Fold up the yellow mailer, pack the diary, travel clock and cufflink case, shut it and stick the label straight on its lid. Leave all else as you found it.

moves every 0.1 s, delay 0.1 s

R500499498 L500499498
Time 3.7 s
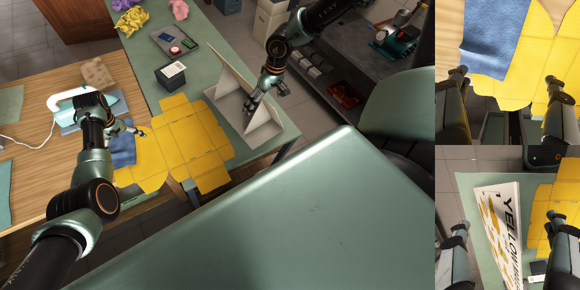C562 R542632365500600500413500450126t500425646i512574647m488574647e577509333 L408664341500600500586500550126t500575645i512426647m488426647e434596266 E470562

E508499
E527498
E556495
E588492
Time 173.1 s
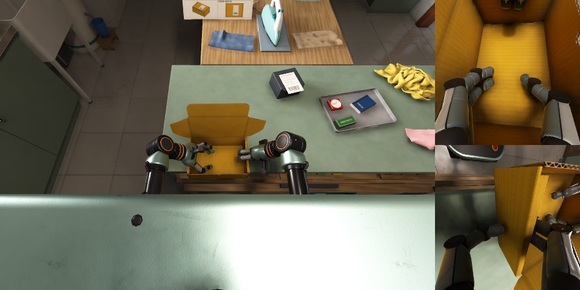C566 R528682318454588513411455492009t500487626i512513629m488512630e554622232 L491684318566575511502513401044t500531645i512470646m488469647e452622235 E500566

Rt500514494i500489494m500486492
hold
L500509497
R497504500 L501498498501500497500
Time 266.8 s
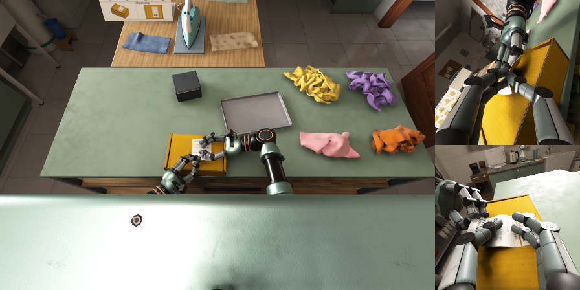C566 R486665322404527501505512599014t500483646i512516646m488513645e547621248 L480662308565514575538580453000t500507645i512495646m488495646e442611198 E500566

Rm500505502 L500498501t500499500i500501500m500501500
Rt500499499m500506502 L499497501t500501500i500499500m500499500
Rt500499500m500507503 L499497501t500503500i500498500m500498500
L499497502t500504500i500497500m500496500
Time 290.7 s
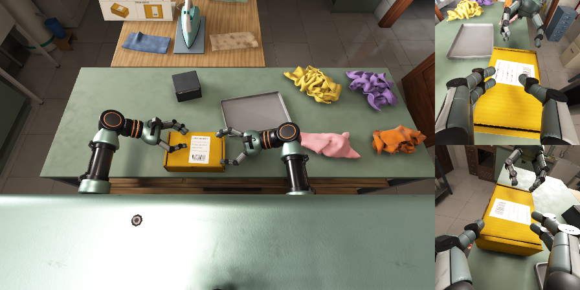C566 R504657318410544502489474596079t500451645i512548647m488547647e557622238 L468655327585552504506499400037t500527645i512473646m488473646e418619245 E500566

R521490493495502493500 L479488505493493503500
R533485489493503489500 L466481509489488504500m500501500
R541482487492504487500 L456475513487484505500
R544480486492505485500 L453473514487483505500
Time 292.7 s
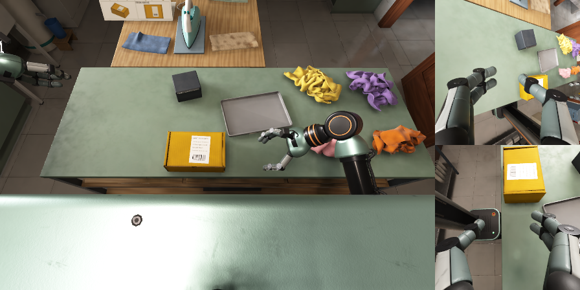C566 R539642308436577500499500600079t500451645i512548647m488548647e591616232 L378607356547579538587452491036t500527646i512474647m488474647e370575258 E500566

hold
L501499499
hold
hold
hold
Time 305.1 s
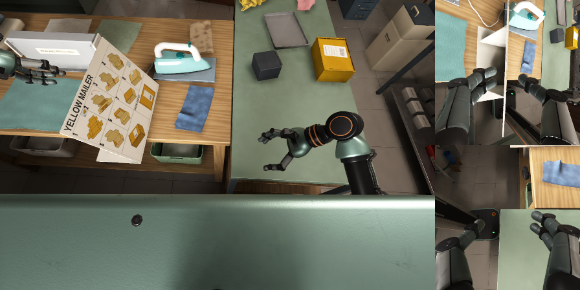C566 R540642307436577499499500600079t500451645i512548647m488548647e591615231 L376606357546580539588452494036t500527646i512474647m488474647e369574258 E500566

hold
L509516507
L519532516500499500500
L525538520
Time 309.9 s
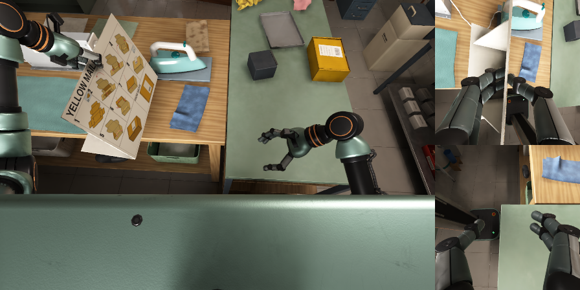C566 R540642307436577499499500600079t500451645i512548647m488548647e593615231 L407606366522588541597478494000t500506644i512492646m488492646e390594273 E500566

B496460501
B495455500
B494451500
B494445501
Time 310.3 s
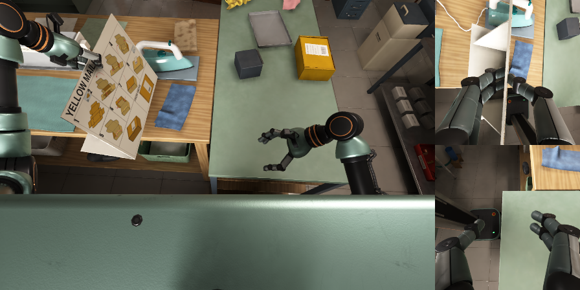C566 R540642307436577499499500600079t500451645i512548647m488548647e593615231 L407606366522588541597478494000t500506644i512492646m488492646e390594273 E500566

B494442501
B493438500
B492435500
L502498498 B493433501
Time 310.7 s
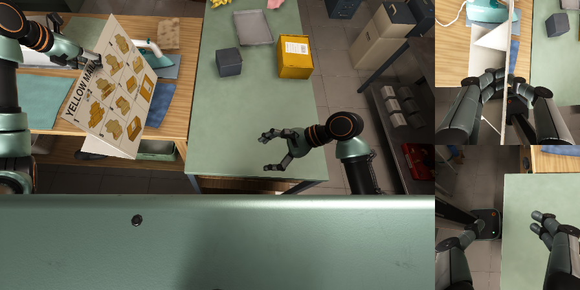C566 R540642307436577499499500600079t500451645i512548647m488548647e592615231 L407606366522588541597478494000t500506644i512492646m488492646e390594273 E500566

B493431501
B492428501
B491427501
B492428501
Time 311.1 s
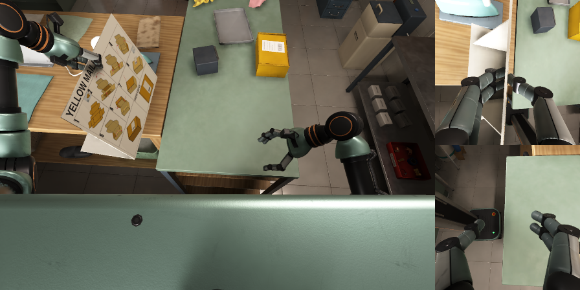C566 R540642307436577499499500600079t500451645i512548647m488548647e592615231 L407606366522588541597478494000t500506644i512492646m488492646e390594273 E500566

L501497498500500500500 B492428500
B492429500
L501498499 B492433501
B493433501
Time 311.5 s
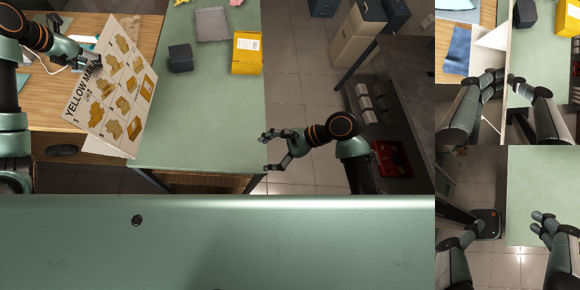C566 R539643307436576499499500600079t500451645i512548647m488548647e591615231 L406606366522588541597478494000t500506644i512492646m488492646e389594273 E500566

B493436501
B493438501
B493443501
B494447500
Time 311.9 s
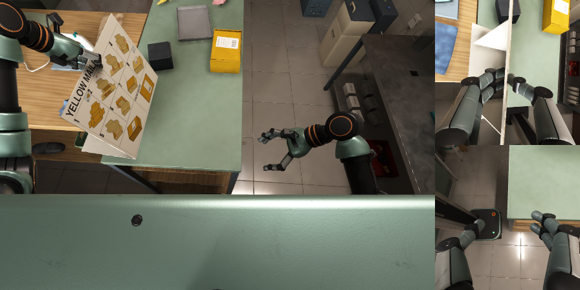C566 R539643307436576499499500600079t500451645i512548647m488548647e591615231 L406606366522588541597478494000t500506644i512492646m488492646e389594273 E500566

B495453500
Lt500476485i500523487 B496458500
B496463501
B496469501
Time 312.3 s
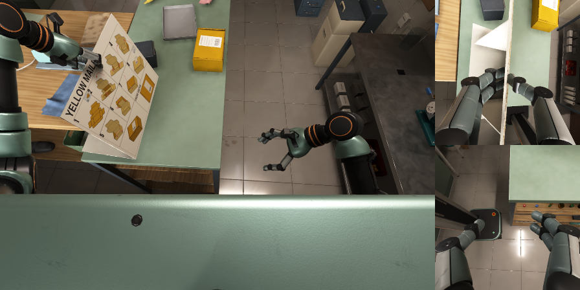C566 R539643307436576499499500600079t500451645i512548647m488548647e591615231 L406606366522589541597479494000t500506644i512492645m488492646e389594273 E500566

B497475500
B498481500
B499487500
B499494500
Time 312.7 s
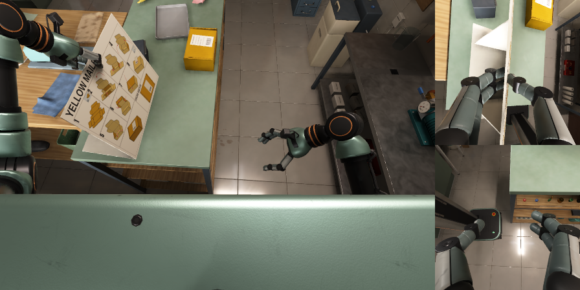C566 R539643307435576500499500600079t500451645i512548647m488548647e590615231 L406605366522588541598479494000t500506644i512492645m488492646e388594273 E500566

hold
hold
hold
hold
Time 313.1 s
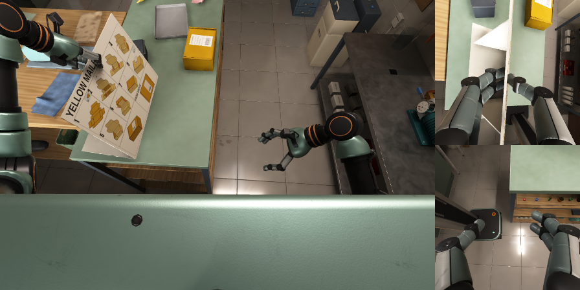C566 R540642307436577499499500600079t500451645i512548647m488548647e592615231 L407606366522588541597478494000t500506644i512492645m488492646e390594273 E500566

hold
L503497498
L507498500
L512498501500499500500
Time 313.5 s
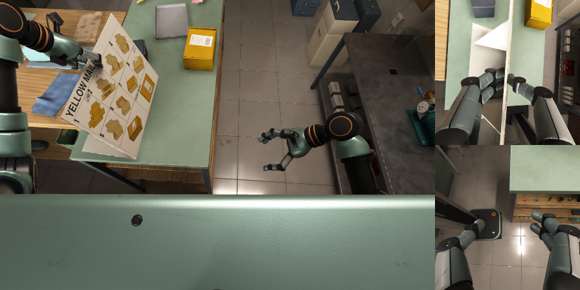C566 R540642307436577499499500600079t500451645i512548647m488548647e591615231 L407606366522588541597478494000t500506644i512492645m488492646e390594274 E500566

L519498502500498500500
L525498503500498500500
L531498505500497500500
L534498506500497500500
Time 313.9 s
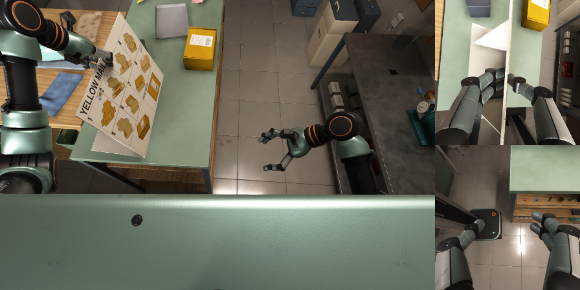C566 R540642307436577499499500600079t500451645i512548647m488548647e592615231 L418606368521589542598478498000t500506644i512492645m488492646e401599279 E500566

L535498505500497500500
L536499505500497500500
L535499505500497500500
L535500505500497500500i500524486
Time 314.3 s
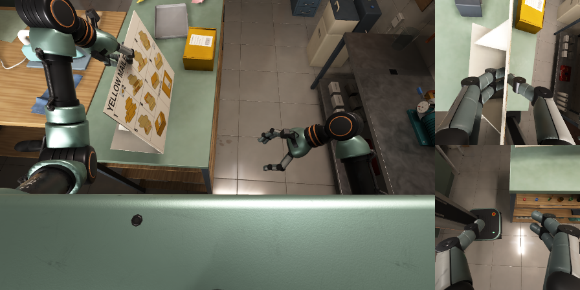C566 R540642307436577499499500600079t500451645i512548647m488548647e591615231 L433606371519589542598478502000t500506644i512492645m488492646e418604284 E500566

L535501505500497500500
L534501506501497500500
L532502505501498500500
L529504504
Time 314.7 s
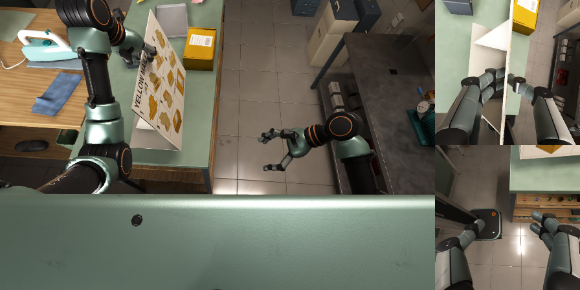C566 R539643307436577499499500600079t500451645i512548647m488548647e591615231 L447608374517588543597478506000t500506644i512492645m488492646e437606287 E500566

L524508503500499500500
L517512502
L508519500
L501523499
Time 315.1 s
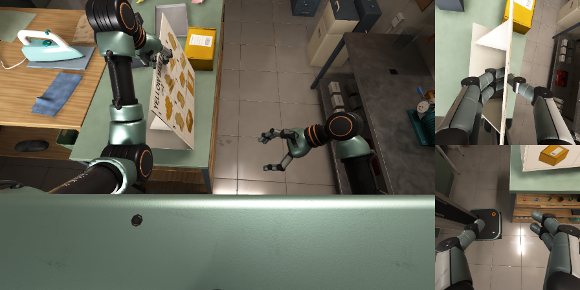C566 R539643307436576499499500600079t500451645i512548647m488548647e591615231 L455614376517589543597478507000t500506644i512492645m488492646e445607285 E500566

L496521498
L492513498501500497500
L480509497501500491500
L467510496501500487500
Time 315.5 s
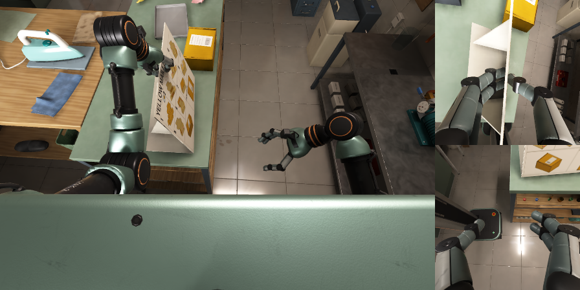C566 R539643307436576499499500600079t500451645i512548647m488548647e591615231 L451621376522587544596473507000t500506644i512492645m488492646e438610281 E500566

L463511496501500485500
L466511496501500486500
L477507497501500490500
L487505497501500493500t500482490i500518490m500518491
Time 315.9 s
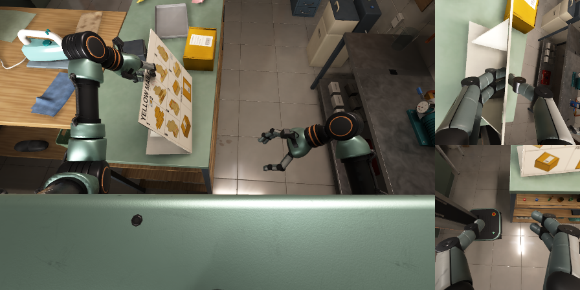C566 R540642307436577499499500600079t500451645i512548647m488548647e592615231 L439627375538581545589455507000t500506644i512492645m488492646e417609275 E500566

L496501498t500494497i500507497m500506497
Lt500501500i500499500m500499500
L500499499t500502500i500498500m500498500
Lt500503500i500497500m500497500
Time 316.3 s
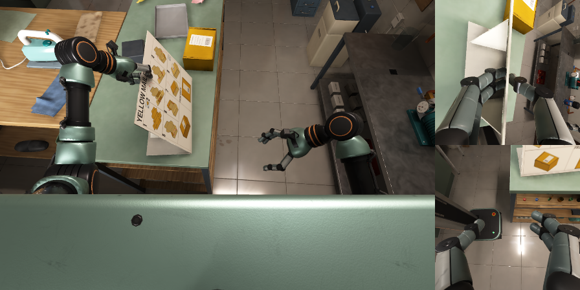C566 R539643307436577499499500600079t500451645i512548647m488548647e591615231 L437627375540580545588452506001t500508645i512490646m488490646e414609274 E500566

Lt500504500i500496500m500496500
Lt500512500i500488500m500489500
Lt500511501i500487501m500488500
Lt500509501i500487501m500489500
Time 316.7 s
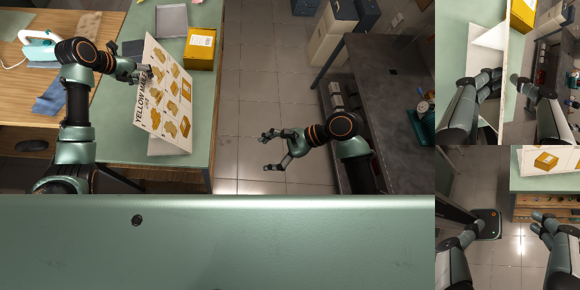C566 R540642307436577499499500600079t500451645i512548647m488548647e591615231 L437627375540580545588452506020t500517645i512481646m488481646e414609274 E500566

Li500495500m500495500
L499498498t500506500i500498500m500497500
L495490493t500513500i500492500m500491500
L490479487t500506500i500498500m500498500
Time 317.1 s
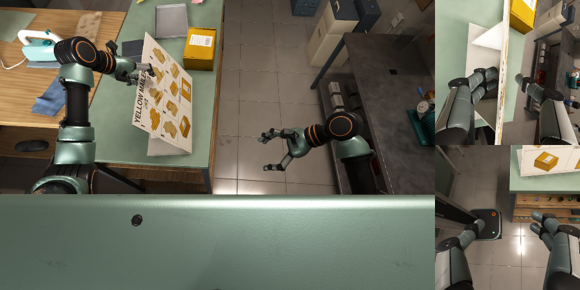C566 R539643307436577499499500600079t500451645i512548647m488548647e591615231 L436625374540580545588453506034t500525646i512474646m488474646e412609273 E500566

L484467481t500511500i500491500m500491500
L481461477t500515500i500485500m500485500
L487474484t500523500i500477500m500477500
L496491494t500526500i500473500m500473500
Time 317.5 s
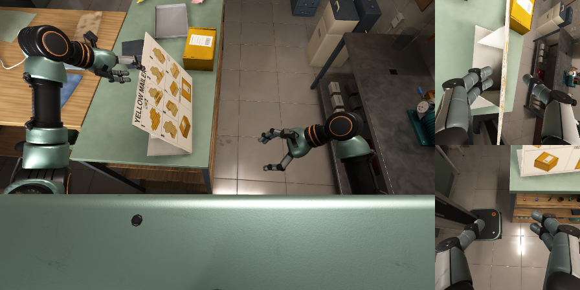C566 R540642307436577500499500600079t500451645i512548647m488548647e592615231 L430612367540580546588453506066t500542646i512459647m488459647e400604270 E500566

Lt500527500i500472500m500472500
Lt500522500i500476499m500476499
Lt500515500i500484499m500484499
hold
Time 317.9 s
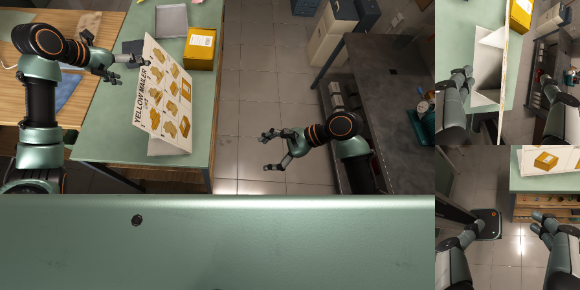C566 R539643307436577499499500600079t500451645i512548647m488548647e591615231 L430612366540580545588453506125t500571646i512429647m488429647e399604270 E500566

L498498498t500505499
Lt500502499
L499499499
L500499499
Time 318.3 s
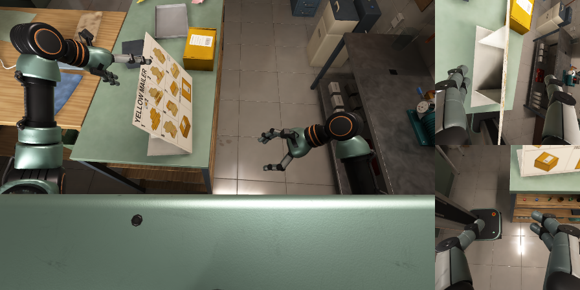C566 R540642307436577500499500600079t500451645i512548647m488548647e591615231 L429612366540580545588452506126t500575645i512426646m488426646e399603270 E500566

hold
hold
hold
hold
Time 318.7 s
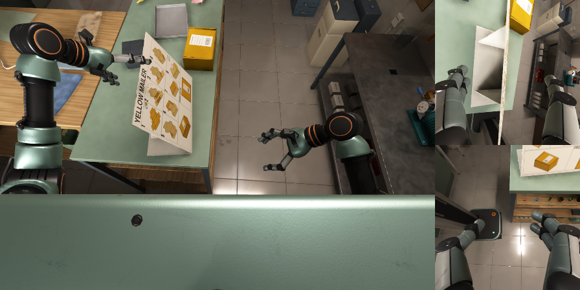C566 R540642307436577499499500600079t500451645i512548647m488548647e591615231 L429612366540580545588452506126t500575645i512426646m488426646e399603270 E500566

hold
hold
hold
hold
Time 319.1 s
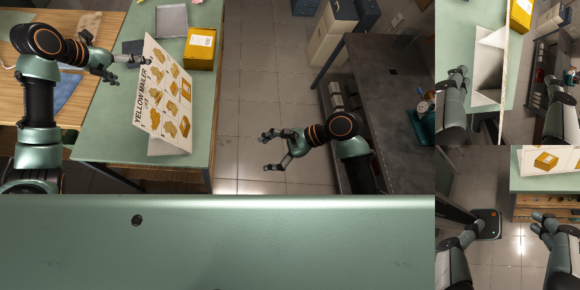C566 R540642307436577499499500600079t500451645i512548647m488548647e591615231 L429612366540580545588453506126t500575645i512426646m488426646e399603270 E500566

done
